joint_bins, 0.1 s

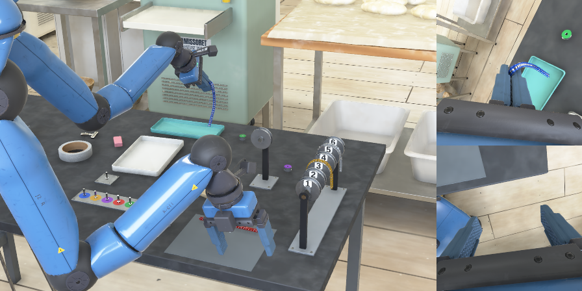R joints -5 8 121 0 -112 133, 501 -176 119, 29 3 -96, 77 -61 21, 94. L joints 37 33 81 1 -71 117, 625 627 156, 55 39 -74, -25 -76 -59, 7. Torso joints 671. Base. Camera 172 -1281 890, 22 88 -43, 97 -26 -3

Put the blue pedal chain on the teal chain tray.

128 128 128 128 128 128 255 130 126 126 128 132 126 0 128 128 128 128
